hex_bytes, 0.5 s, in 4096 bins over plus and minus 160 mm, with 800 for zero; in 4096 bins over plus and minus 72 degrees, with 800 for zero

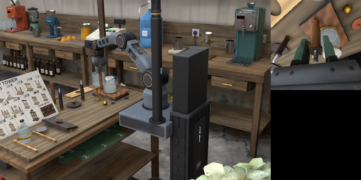R -273 655 2205, -1 100 0, 90 1 44, 33. Base. Camera 833, -1 34 94, 100 4 0

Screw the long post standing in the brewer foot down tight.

8007FF8097FF8028C0FFF800800800
